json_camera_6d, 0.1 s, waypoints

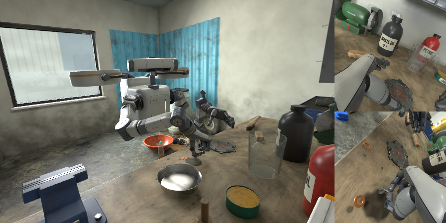R 143 197 745, 12 99 9, 81 -15 57, 0, tips 18 37 105, 19 53 108, 7 44 64, -10 42 58, -22 41 52. L 280 65 901, -17 70 -70, -96 6 28, 96, tips 15 12 123, 21 -106 124, 4 -106 125, -13 -107 122, -28 -104 102. Camera 393, -4 -97 -24
{"right": {"position": [0.143, 0.197, 0.745], "rotation": [-0.575, -0.001, 0.818, 0.808, -0.153, 0.568], "gripper": 0.000, "thumb": [0.018, 0.037, 0.105], "index": [0.019, 0.053, 0.108], "middle": [0.007, 0.044, 0.064], "ring": [-0.010, 0.042, 0.058], "little": [-0.022, 0.041, 0.052]}, "left": {"position": [0.280, 0.065, 0.901], "rotation": [-0.236, -0.715, -0.658, -0.957, 0.055, 0.284], "gripper": 0.096, "thumb": [0.015, 0.012, 0.123], "index": [0.021, -0.106, 0.124], "middle": [0.004, -0.106, 0.125], "ring": [-0.013, -0.107, 0.122], "little": [-0.028, -0.104, 0.102]}}

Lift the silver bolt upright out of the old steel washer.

{"right": {"position": [0.145, 0.189, 0.749], "rotation": [-0.422, 0.124, 0.898, 0.893, -0.113, 0.435], "gripper": 0.000, "thumb": [0.018, 0.040, 0.104], "index": [0.020, 0.050, 0.105], "middle": [0.007, 0.044, 0.065], "ring": [-0.010, 0.041, 0.058], "little": [-0.022, 0.041, 0.052]}, "left": {"position": [0.280, 0.065, 0.901], "rotation": [-0.236, -0.715, -0.658, -0.957, 0.055, 0.283], "gripper": 0.096, "thumb": [0.015, 0.012, 0.123], "index": [0.021, -0.106, 0.124], "middle": [0.004, -0.106, 0.125], "ring": [-0.013, -0.107, 0.122], "little": [-0.028, -0.104, 0.102]}}
